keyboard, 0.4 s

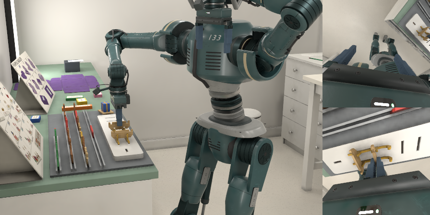R -175 531 1653, 1 100 0, -25 0 97, 5. L 160 189 1352, 0 100 0, -62 0 78, 110. Base. Camera 620, 0 27 96, 100 1 0

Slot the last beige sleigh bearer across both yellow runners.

R> f11 x5
